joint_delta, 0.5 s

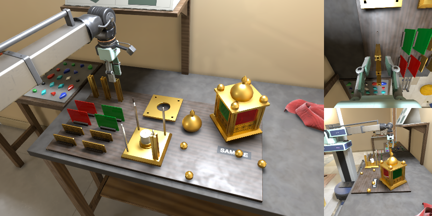R joints -80 92 170 188 0 -91 80, 190 805 147, 0 0 -100, 1 -100 0, 40. Torso joints 662. Camera 628 131 659, -26 70 -67, 95 30 -6

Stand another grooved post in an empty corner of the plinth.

R501474500500500526504500
